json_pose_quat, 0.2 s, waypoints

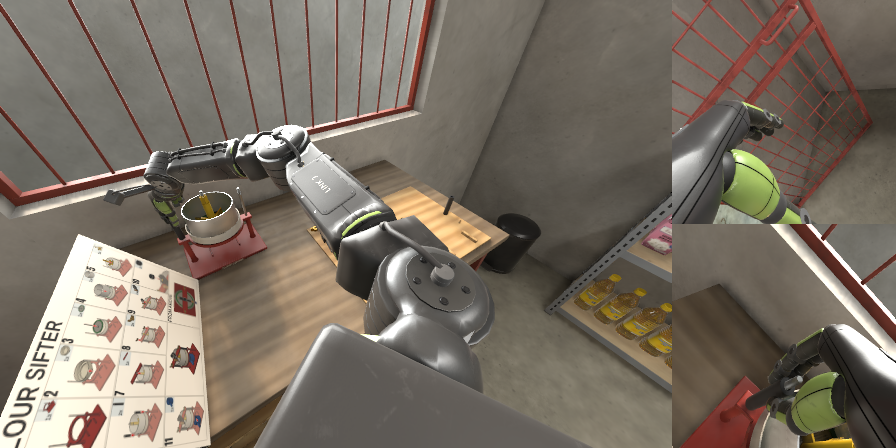R 704 -334 185, 5 1 -100, 97 -25 5, 9, tips 15 34 124, 24 58 126, 7 57 125, -10 43 56, -22 42 51. L 375 344 415, 1 0 -100, -98 -17 -1, 96, tips 15 12 123, 21 -106 124, 4 -106 125, -13 -107 122, -28 -104 102. Base. Head -63 42. Camera 61 -74 641, 33 -66 -67, -89 -45 0
{"right": {"position": [0.704, -0.334, 0.185], "rotation": [0.011, 0.789, 0.614, 0.026], "gripper": 0.009, "thumb": [0.015, 0.034, 0.124], "index": [0.024, 0.058, 0.126], "middle": [0.007, 0.057, 0.125], "ring": [-0.010, 0.043, 0.056], "little": [-0.022, 0.042, 0.051]}, "left": {"position": [0.375, 0.344, 0.415], "rotation": [0.003, -0.766, 0.642, -0.005], "gripper": 0.096, "thumb": [0.015, 0.012, 0.123], "index": [0.021, -0.106, 0.124], "middle": [0.004, -0.106, 0.125], "ring": [-0.013, -0.107, 0.122], "little": [-0.028, -0.104, 0.102]}, "base": [0.000, 0.000, 0.000], "head": [-1.105, 0.732]}

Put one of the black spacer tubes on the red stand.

{"right": {"position": [0.704, -0.334, 0.179], "rotation": [0.011, 0.788, 0.615, 0.023], "gripper": 0.000, "thumb": [0.016, 0.041, 0.122], "index": [0.022, 0.053, 0.124], "middle": [0.006, 0.054, 0.124], "ring": [-0.010, 0.043, 0.055]}, "left": {"rotation": [0.003, -0.766, 0.642, -0.006]}}
